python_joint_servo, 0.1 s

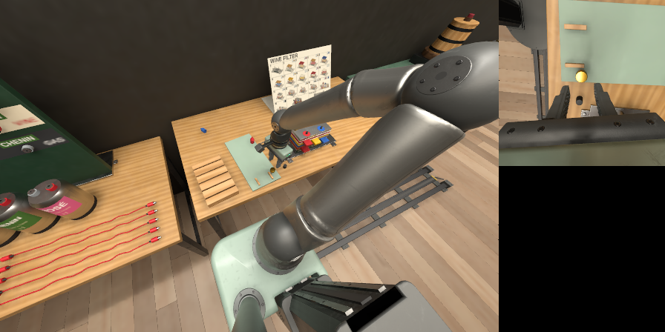R joints -87 -29 -104 138 -44 43 94, 332 -151 90, 0 -1 -100, 98 20 0, 37. Torso joints 498. Base. Camera -3 121 677, 51 -23 -83, -41 -91 0
arm.servo_j([-1.522, -0.502, -1.824, 2.403, -0.761, 0.753, 1.642])
arm.gripper.move(0.037)
torso.move(0.498)
base.move(0.000, 0.000, 0.000)

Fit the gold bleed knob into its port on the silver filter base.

arm.servo_j([-1.585, -0.539, -1.899, 2.424, -0.831, 0.714, 1.647])
